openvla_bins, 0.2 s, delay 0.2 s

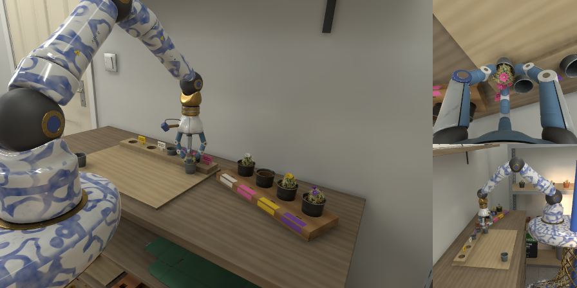R -92 43 965, -5 94 32, 0 -32 95, 38, tips 0 -26 147, 24 14 147, -24 14 147. Base. Camera 435, 5 -94 -33

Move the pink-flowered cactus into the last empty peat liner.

128 128 128 128 128 128 41 128 131 128 127 127 128 130 127 128 128 128 128
